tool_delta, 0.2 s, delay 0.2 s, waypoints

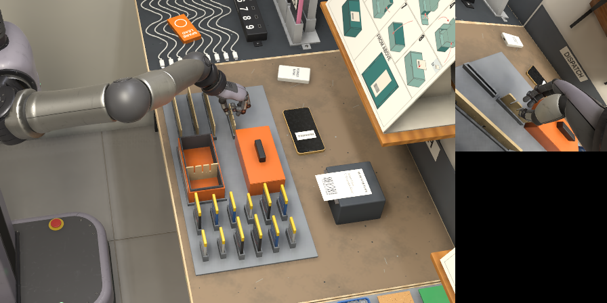R 53 1366 1317, 0 100 0, 98 0 19, 12, tips 13 27 105, 20 52 105, 5 51 105, -9 34 55. Base. Camera 1433, 2 76 65, 100 -3 0

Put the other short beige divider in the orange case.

R500500512500500501501t500499500i500499500m500499500r500500500 B500500500
